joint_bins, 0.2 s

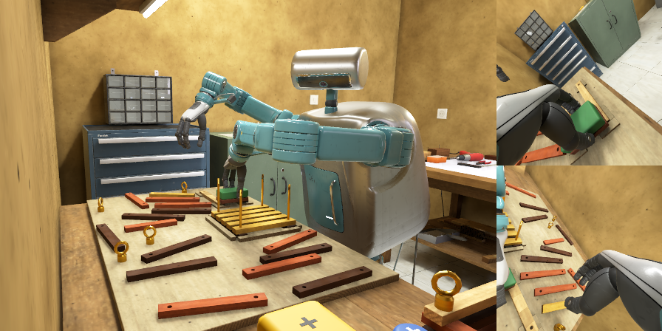R joints 145 57 -102 116 96 -67 35, 532 -198 198, 1 0 -100, 89 45 1, 36, tips 15 21 124, 22 73 126, 4 72 126. L joints 113 15 -92 111 85 -51 16, 425 -96 53, 1 -1 -100, -11 99 -1, 43, tips 15 -18 124, 21 -76 126, 4 -77 125. Torso joints 134. Base. Camera 788 960 338, -35 -92 -18, -93 36 1

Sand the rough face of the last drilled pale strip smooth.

128 127 128 128 128 128 128 97 128 128 128 128 128 128 128 128 128 128 129 128 128 128 128 128 75 128 128 128 128 128 128 128 128 128 128 128 128 128
